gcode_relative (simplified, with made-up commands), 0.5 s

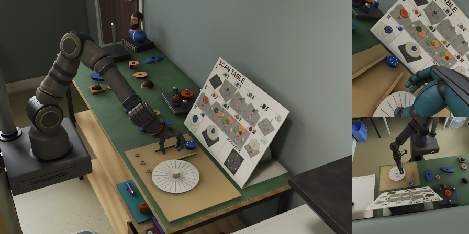R 416 -247 82, 1 5 -100, 100 -1 1, 39, tips 13 14 104, 20 65 105, 5 66 105. Base. Camera -102 -1350 1037, 36 75 -56, 90 -44 0

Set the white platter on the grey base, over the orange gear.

G91 G1 X-6.8 Y-39.3 Z-3.0 A0.3 B0.5 C0.7 S38.8
